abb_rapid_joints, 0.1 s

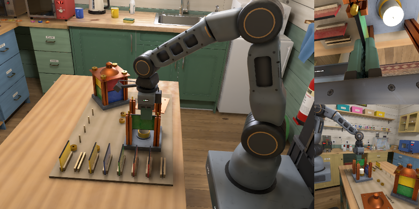R joints 22 9 118 0 53 -23, 404 -141 158, -1 0 -100, 0 -100 0, 3. Torso joints 512. Base. Camera 363 598 649, 1 -86 -52, -100 -4 5
MoveAbsJ [22.4,8.7,118.4,0.0,53.4,-22.5], vmax, fine, tool0;
g_MoveTo 3.0;
Set_torso [511.8];
Set_base [0.0,0.0,0.0];

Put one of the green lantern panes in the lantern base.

MoveAbsJ [22.4,12.4,120.8,0.1,47.2,-22.6], vmax, fine, tool0;
g_MoveTo 0.0;
